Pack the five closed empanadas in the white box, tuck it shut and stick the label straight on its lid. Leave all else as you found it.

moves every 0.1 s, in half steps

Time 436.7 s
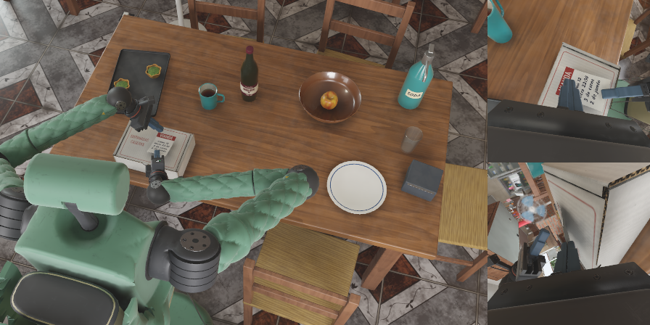C559 R412927513482531593491594467000e545882458 L418921534559581494489500401000e275898479

R498522492 L531556496
R500510496 L512548492
L501538493
L498526496
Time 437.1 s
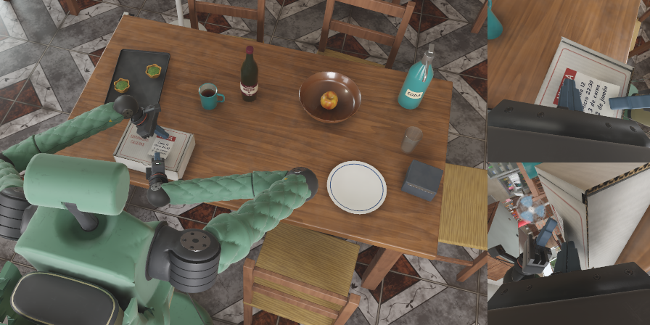C559 R412930512482531593491594467000e544884457 L420931533559581494489500401000e278903478

L499514498
R503496496500500500510 L501506497
R503496496500500500507
R501494497500500500504
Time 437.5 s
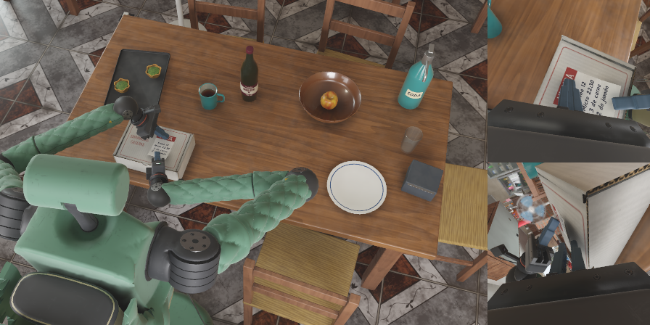C559 R413929512482531593491594467010e544884457 L420931533559581494490500401000e278903477

R501492497
R501490497
hold
hold
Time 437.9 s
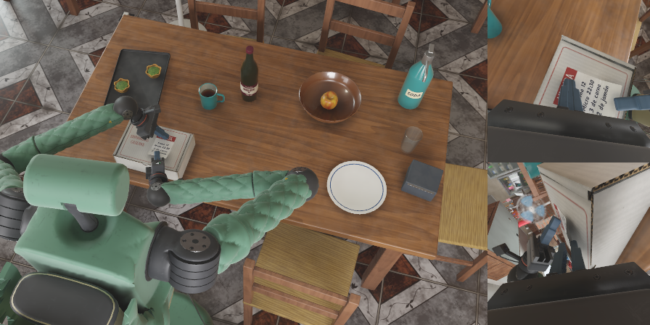C559 R412928512482531593491594467010e544884457 L420931533559580494490500401000e278903477

R498496486
R492492464500500500517
R497478446 L499498494
R511462439500500500523 L498488486
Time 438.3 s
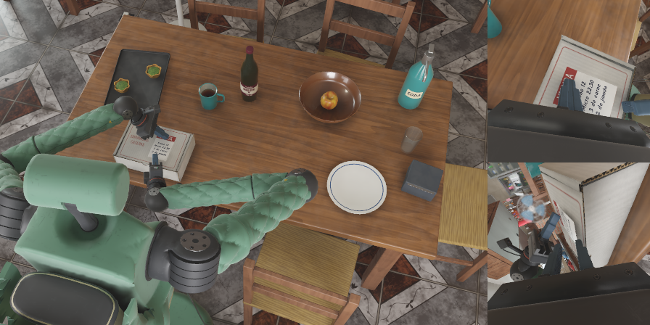C559 R412927506482531593491594467027e544885456 L420931533559581494490500401000e277903477

R527442441e533480486 L494484468
R539430442e541468485 L489484452
R532444456e536472487 L489494452
R517472479 L493504466
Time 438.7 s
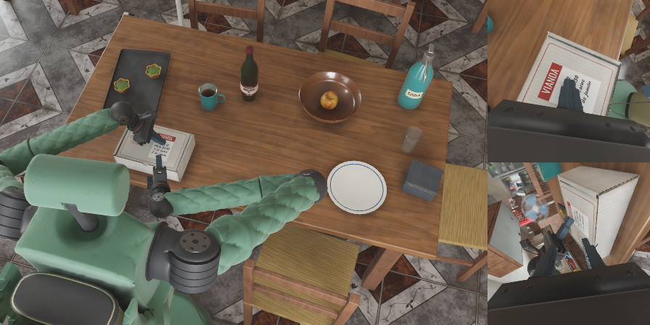C559 R418915495482531593491594467050e551881453 L418929524559581494490501401000e273902474

R505494496 L495512480
L498514490
L500510496
hold
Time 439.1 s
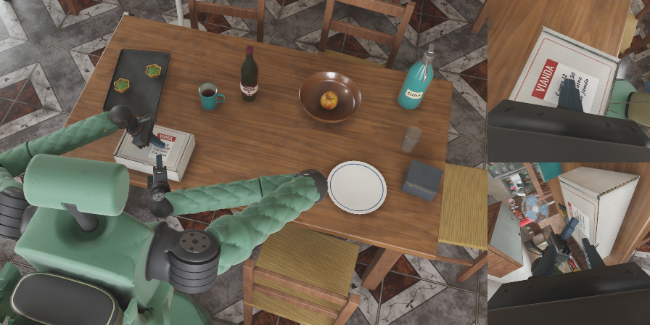C559 R418915495482531593491594467050e551880453 L417931523559581494490500401000e272903472

L498498487
L494488474
L490484460
L489490454
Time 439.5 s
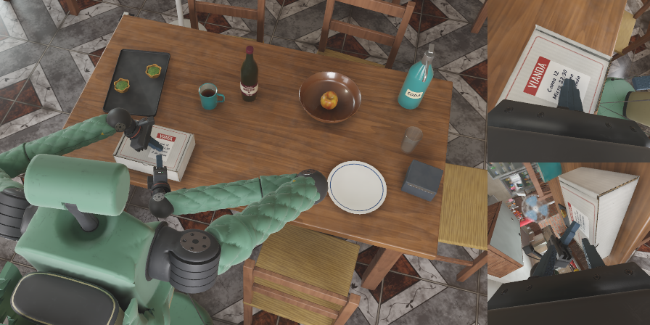C559 R418915495482531593491594467050e551881453 L416930519559581494490500401000e270902471

L492504460
L495514476
R501498497 L498514492
hold
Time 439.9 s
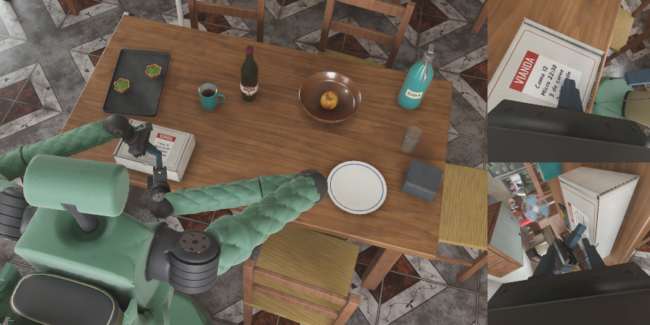C559 R418915495482531593491594467050e551880453 L415932513559581494490500401000e267902468

hold
hold
R505496497502500499520 L502500499
R524482495506500499500 L502480499
R545466492510500498534 L496458502501500502521
